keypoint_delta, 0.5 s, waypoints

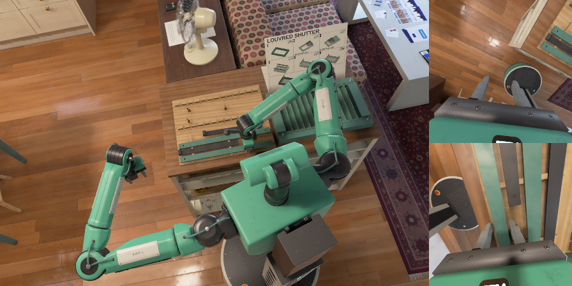R 20 1465 740, 1 100 0, -15 0 99, 39. L -438 1235 502, 0 100 0, 90 0 43, 52. Base. Camera 1504, -9 88 46, 100 10 0

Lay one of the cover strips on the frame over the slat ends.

R500509499499501502499500502 L501500500 B500500500
